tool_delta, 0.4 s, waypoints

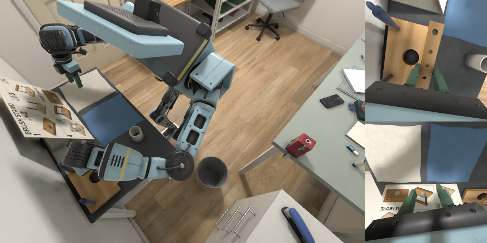R -497 624 560, -8 99 -13, 85 0 -53, 50. L -325 703 191, -14 98 15, 72 -1 69, 31. Base. Camera 1567, 3 87 49, 100 -3 0

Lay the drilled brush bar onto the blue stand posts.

R500500500 L520434452501500500469 B500500500
